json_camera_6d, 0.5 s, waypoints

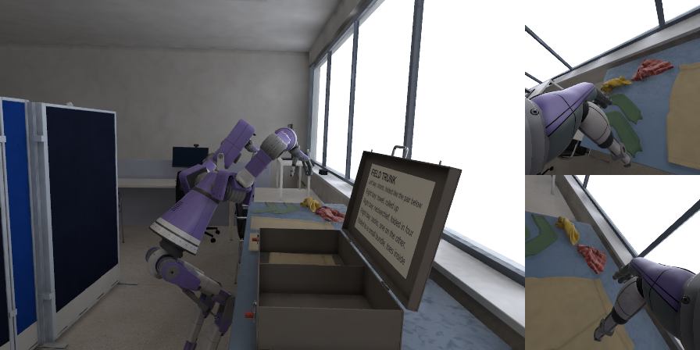R 204 -6 1893, -3 99 12, 81 -5 59, 96, tips 15 -10 124, 21 104 125, 4 104 125, -12 104 122. L -30 -53 2212, -3 99 13, -83 5 -55, 96, tips 15 11 124, 21 -104 125, 4 -104 125, -12 -104 122. Base. Camera 543, 3 -99 -12
{"right": {"position": [0.204, -0.006, 1.893], "rotation": [-0.587, -0.117, 0.801, 0.809, -0.050, 0.586], "gripper": 0.096, "thumb": [0.015, -0.010, 0.124], "index": [0.021, 0.104, 0.125], "middle": [0.004, 0.104, 0.125], "ring": [-0.012, 0.104, 0.122]}, "left": {"position": [-0.030, -0.053, 2.212], "rotation": [0.554, 0.120, -0.824, -0.832, 0.047, -0.553], "gripper": 0.096, "thumb": [0.015, 0.011, 0.124], "index": [0.021, -0.104, 0.125], "middle": [0.004, -0.104, 0.125], "ring": [-0.012, -0.104, 0.122]}, "base": [0.000, 0.000, 0.000]}

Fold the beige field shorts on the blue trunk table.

{"right": {"position": [0.226, 0.023, 1.913], "rotation": [-0.653, -0.112, 0.749, 0.757, -0.058, 0.651], "gripper": 0.056, "thumb": [0.015, 0.011, 0.124], "index": [0.021, 0.081, 0.126], "middle": [0.004, 0.081, 0.125], "ring": [-0.012, 0.081, 0.122]}, "left": {"position": [-0.032, -0.020, 2.204], "rotation": [0.314, 0.126, -0.941, -0.949, 0.014, -0.315], "gripper": 0.058, "thumb": [0.015, -0.010, 0.124], "index": [0.021, -0.084, 0.126], "middle": [0.004, -0.083, 0.125], "ring": [-0.012, -0.083, 0.122]}, "base": [-0.001, 0.000, 0.000]}
